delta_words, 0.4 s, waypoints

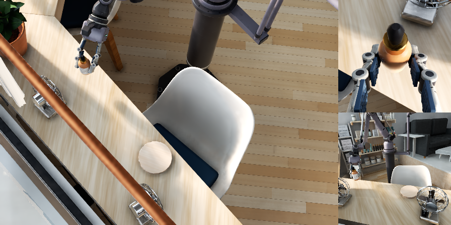R -204 1309 698, -29 64 -71, -92 1 38, 37. Camera 1389, 5 93 38, 100 -6 0

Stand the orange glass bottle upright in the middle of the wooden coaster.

R right 86 up 29 near 104 ccw 4 close 5
